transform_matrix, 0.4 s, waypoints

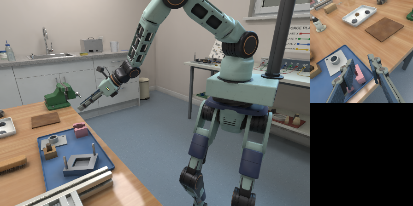R 426 -562 127, 52 -63 -58, -77 -64 1, 34. Camera 915 176 447, -77 -53 -36, -56 83 -2
matrix: 0.380 -0.767 0.517 0.426 -0.438 -0.642 -0.629 -0.562 0.815 0.012 -0.580 0.127; gripper: 0.034

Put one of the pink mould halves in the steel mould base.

matrix: 0.512 -0.564 0.648 0.473 -0.346 -0.826 -0.446 -0.569 0.786 0.004 -0.618 0.087
